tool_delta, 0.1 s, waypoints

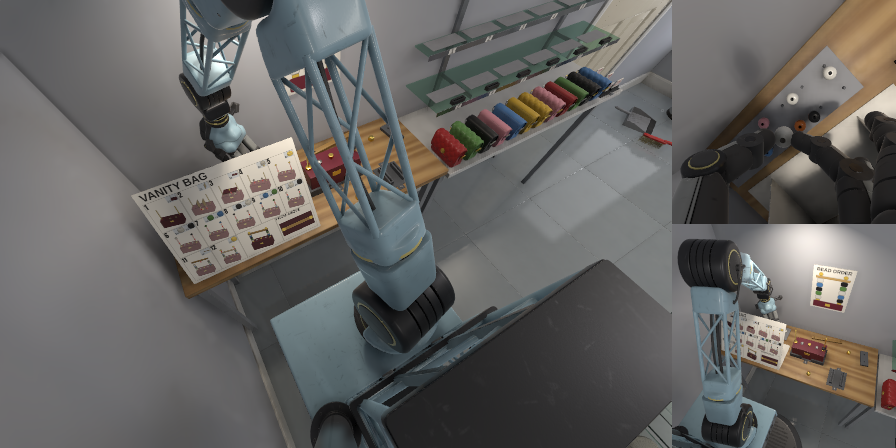R -331 650 619, -14 98 12, 94 17 -31, 16, tips 0 -22 175, 30 98 175, 0 18 177, -30 97 175. Camera 800, 0 86 51, 100 0 0

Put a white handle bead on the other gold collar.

R541522460500501500486t500513495i500496502m500481492r500497501
